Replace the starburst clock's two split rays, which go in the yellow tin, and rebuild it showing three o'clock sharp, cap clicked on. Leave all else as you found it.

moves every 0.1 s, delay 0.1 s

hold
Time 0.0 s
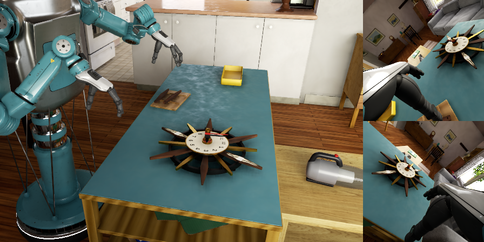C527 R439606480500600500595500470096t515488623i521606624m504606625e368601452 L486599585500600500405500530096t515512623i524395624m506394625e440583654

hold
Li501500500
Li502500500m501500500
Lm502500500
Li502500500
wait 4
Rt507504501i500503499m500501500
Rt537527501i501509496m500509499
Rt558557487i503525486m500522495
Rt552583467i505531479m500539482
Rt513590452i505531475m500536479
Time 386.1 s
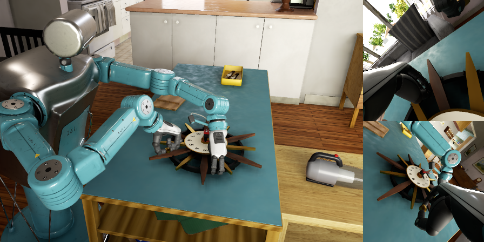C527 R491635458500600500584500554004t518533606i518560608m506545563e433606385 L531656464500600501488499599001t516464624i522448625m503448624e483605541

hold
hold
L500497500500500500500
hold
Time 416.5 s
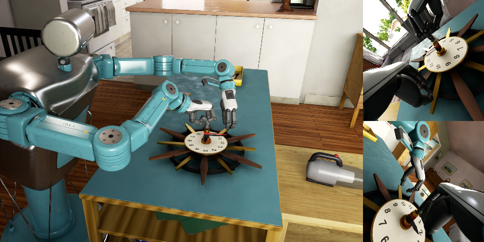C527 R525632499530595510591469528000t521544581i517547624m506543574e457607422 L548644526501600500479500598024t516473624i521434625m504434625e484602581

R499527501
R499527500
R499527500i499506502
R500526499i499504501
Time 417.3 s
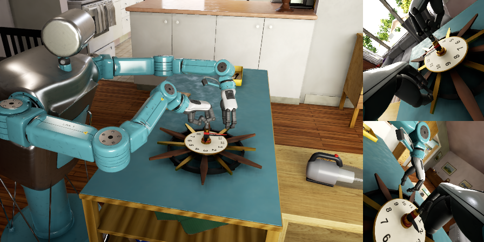C527 R524632499530595510591468528000t521544581i517550625m506543574e457608421 L548644526501600500479500598024t516473624i521434625m504434625e484602581

R504526497i500500499
R504526498
R503526499i500499500
R501526499i500498500
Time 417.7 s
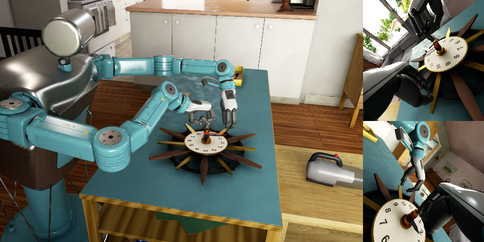C527 R525632499530595510591468528000t521544581i517549623m506543574e457608422 L549644526501600500479500598024t516473624i521434625m504434625e484602581

Ri500497500
Ri501496499
Ri501494498
Ri501494498
R501525499i500496499
R501523499i501495498
R500519499i501493497
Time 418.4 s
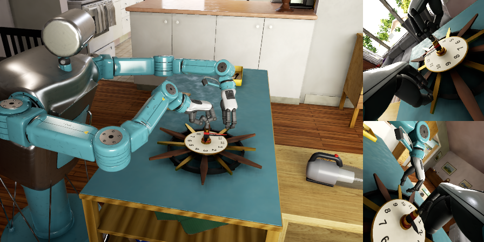C527 R525632499530595510591469528000t521544581i517547624m506543574e457607422 L549644526501600500479500598024t516473624i521434625m504434625e484602581

R500514499i502492496
R501509499e501497502
R501504500e501495502
R499499501e501495502
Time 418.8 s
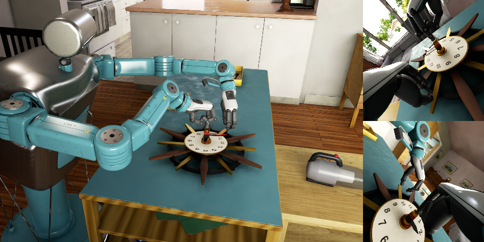C527 R526632498528596509591470528000t521544581i519546624m506543574e457606422 L549644526500600500479500598024t516473624i521434625m504434625e484602581

R499494501i500490496
R501489500498498503500i499499500
R502489501497495509500i499505503
R501491502496494512500i499504502
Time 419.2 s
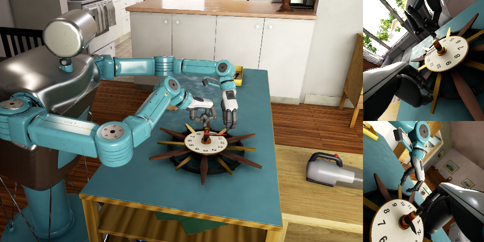C527 R525629499525597507592474530000t521544580i520540622m506543574e458603423 L549644526500600500479500598024t516473624i521434625m504434625e484602581

R501494501496494511500i499506502
R501497501498496507500i499502501
Ri499503501
hold
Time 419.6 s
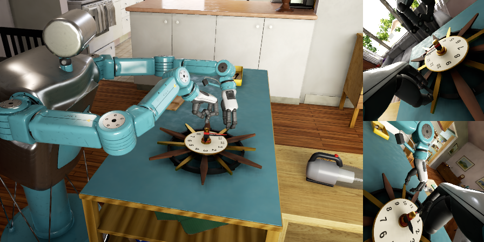C527 R525626499510599504592489538000t521544581i518546624m506543574e459598428 L549644526500600500479500598024t516473624i521434625m504434625e484602581

hold
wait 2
R501503499
hold
hold
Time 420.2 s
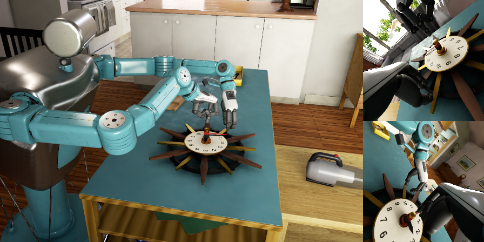C527 R525627499510599504592489538000t521544581i518547624m506543574e459598428 L549644526500600500479500598024t516473624i521434625m504434625e484602581

hold
Ri500501500
Rt500500508i499509503m500500504
Rt498492529i500528505m499504522
Rt496467542i502540503m499527543
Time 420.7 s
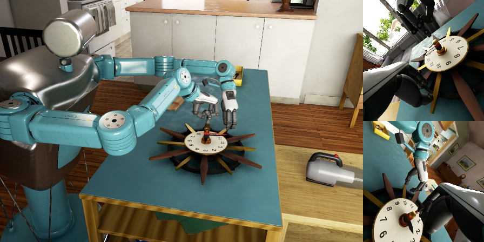C527 R526627499510599504592489538000t521544585i517552626m506543577e459599428 L549644526500600500479500598024t516473624i521434625m504434625e484602581

Rt495449535i504543499m500552545
Rt497453517i506532496m501557529
Rt498469501i505522495m502538508
Rm501519500
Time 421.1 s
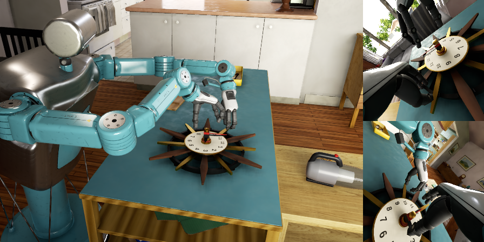C527 R526627499510599504592489538085t516496625i521599626m506595626e459599428 L549644526500600500479500598024t516473624i521434625m504434625e484602581

hold
hold
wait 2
R499500500t500505501i501502499m500498500
R498499501499500501500t500510501i501496499m500493500
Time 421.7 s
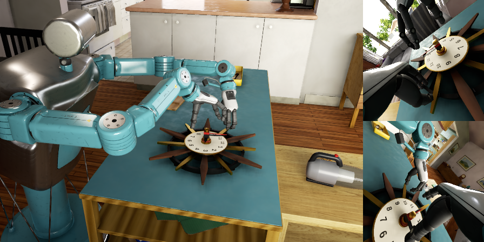C527 R526627499510599504592489538096t515488623i523601626m507606625e459599428 L549644526500600500479500598024t516473624i521434625m504434625e484602581

Rt500515501i500491499m500488500
R500500500t500513500i500492499m500488500
R501502499t500512500i500491499m500488500
Rt500512500i500488500m500488500
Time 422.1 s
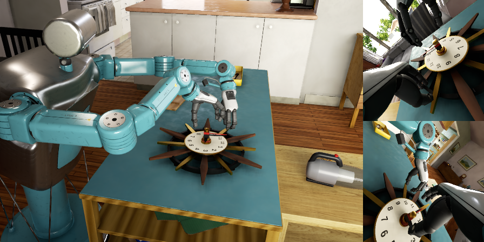C527 R525627499509600504592490538074t515504624i524592625m506594625e459598428 L549644526500600500479500598024t516473624i521434625m504434625e484602581

R500502500t500514500i500487500m500488500
R500503500t500513500i500487500m500488500
R500503500t500510500i500488500m500488500
R500503500t500509500i500489500m500488500
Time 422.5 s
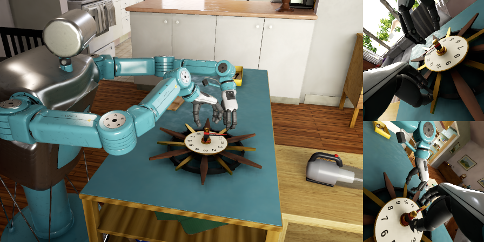C527 R525628499509600504592490538044t515518624i524577625m506579625e459599428 L549644526500600500479500598024t516473624i521434625m504434625e484602581

R500503500t500499500i500499500m500499500
R500503500t500504499i500498500m500498499
R500504500t500502500i500497500m500496500
R500504500t500502500i500498500m500498500
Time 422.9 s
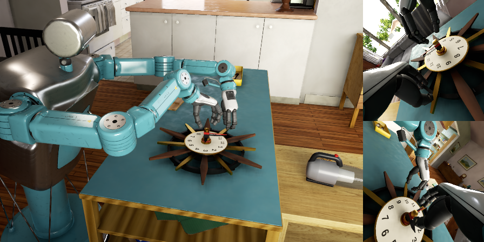C527 R525629499509600504592490538034t515523624i524571625m506573625e459599428 L549644526500600500479500598024t516473624i521434625m504434625e484602581

Rt500505499i500497499m500497499
Rt500501500i500499500m500498500
Rt500503500m500498500
Rt500499501m500500501
Rt500501500m500500501
Rt500499500m500499500
